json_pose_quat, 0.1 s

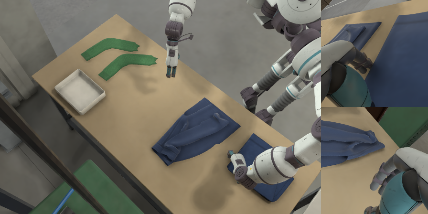R 664 -203 173, 0 0 -100, 57 82 0, 36, tips 21 30 153, 30 86 154, 5 86 155. L 560 426 27, 1 0 -100, 24 97 0, 119, tips 21 14 152, 30 -130 154, 6 -130 155. Base. Camera 1100 779 1677, -16 -46 -88, -93 37 -2
{"right": {"position": [0.664, -0.203, 0.173], "rotation": [0.001, 0.297, 0.955, 0.000], "gripper": 0.036, "thumb": [0.021, 0.030, 0.153], "index": [0.030, 0.086, 0.154], "middle": [0.005, 0.086, 0.155]}, "left": {"position": [0.560, 0.426, 0.027], "rotation": [0.003, 0.119, 0.993, -0.002], "gripper": 0.119, "thumb": [0.021, 0.014, 0.152], "index": [0.030, -0.130, 0.154], "middle": [0.006, -0.130, 0.155]}, "base": [0.000, 0.000, 0.000]}

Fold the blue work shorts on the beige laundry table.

{"right": {"thumb": [0.021, 0.029, 0.153], "index": [0.030, 0.085, 0.155]}, "left": {"position": [0.554, 0.425, 0.027], "rotation": [0.002, 0.132, 0.991, -0.002], "thumb": [0.021, 0.013, 0.152]}}
